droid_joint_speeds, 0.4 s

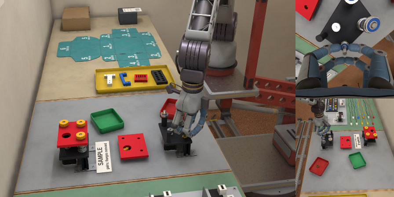R joints -63 37 92 0 52 -159, 576 540 881, -1 0 -100, -74 -67 1, 16, tips 18 -16 131, 18 16 131, -18 6 130, -18 -6 130. Torso joints 342. Camera 839 1392 1502, -14 -86 -50, -99 16 0

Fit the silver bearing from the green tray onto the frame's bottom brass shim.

[0.00, 0.05, 0.03, 0.00, -0.08, 0.00, 1.00, 0.000, -0.009, 0.005, 0.000, 0.016, 0.010, 0.000, 0.010, 0.006, 0.000, -0.011, 0.007, 0.000]
